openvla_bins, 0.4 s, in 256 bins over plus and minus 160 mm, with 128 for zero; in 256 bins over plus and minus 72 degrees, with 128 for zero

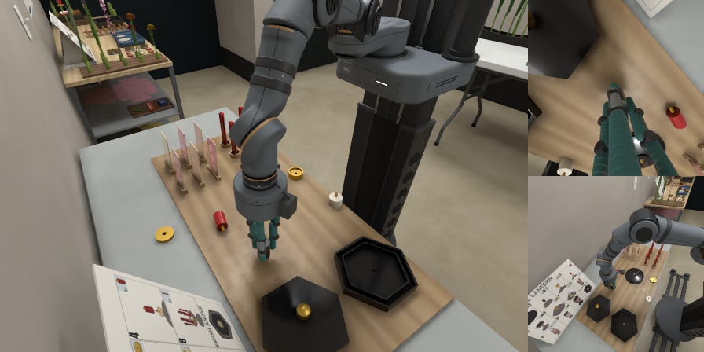R -1 161 658, 3 78 63, -90 29 -32, 28. Base. Camera 594, -3 -77 -63

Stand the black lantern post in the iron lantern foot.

125 80 167 127 99 105 37 128 128 128
